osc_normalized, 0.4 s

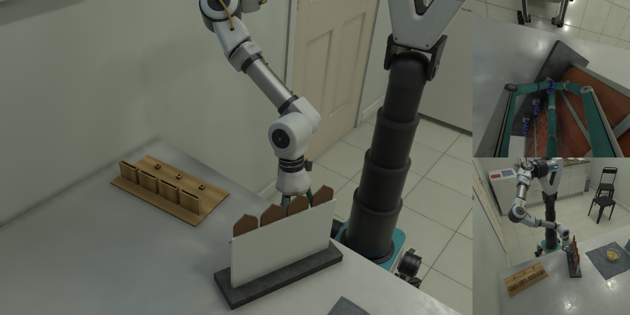R 479 -68 820, 12 23 -97, 45 85 25, 2, tips 0 -10 199, 4 4 199, -5 4 199. Base. Camera 1206 256 1682, -65 -46 -61, -57 82 -1

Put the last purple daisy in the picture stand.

[0.007, 0.012, -0.004, 0.000, 0.000, 0.000, 0.99, 0.000, 0.000, 0.000, 0.000, 0.000, 0.000, 0.000, 0.000, 0.000, 0.000, 0.000, 0.000]
